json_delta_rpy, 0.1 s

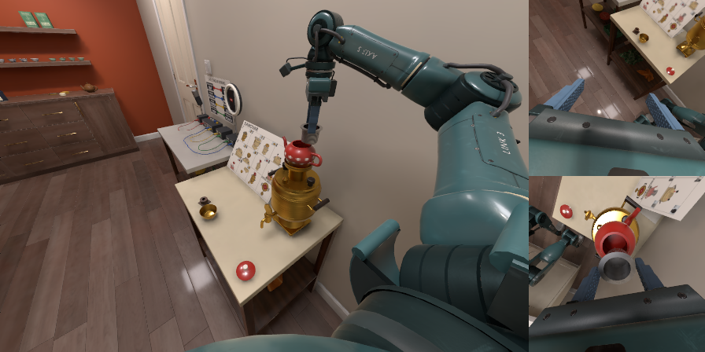R 446 -431 425, 0 -1 -100, 75 -66 0, 63. L 389 353 347, 53 -48 -70, -67 -74 0, 110. Base. Camera 103 -48 600, 68 -44 -58, -55 -84 0

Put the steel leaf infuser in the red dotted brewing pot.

{"right": {"position": {"x": 1.5, "y": 1.5, "z": 0.0}, "grip": 0.55}}
